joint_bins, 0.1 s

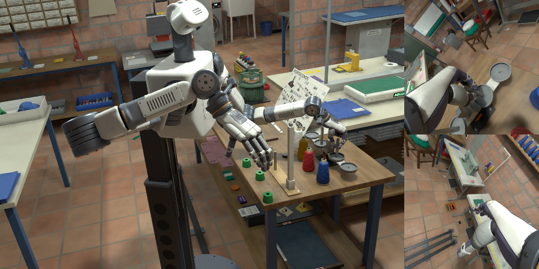R joints 65 110 -39 135 -92 78 -132, 358 -420 476, 0 0 -100, 96 -29 0, 96, tips 15 -12 123, 21 106 124, 4 106 125, -13 107 122, -28 104 102. L joints 16 24 -5 92 15 -69 13, 598 350 117, 2 4 -100, -99 -15 -3, 3, tips 15 -38 125, 24 -56 125, 5 -57 125, -11 -43 56, -22 -42 51. Torso joints 831. Base. Camera 549 -1262 976, -31 84 -44, 95 30 -10

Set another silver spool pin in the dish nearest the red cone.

128 128 128 128 128 128 128 255 128 128 128 128 128 128 128 128 128 128 128 128 128 128 128 134 138 122 118 164 131 85 0 128 128 128 128 128 128 128 128 128 128 128 128 128 128 128 128 128 128 128
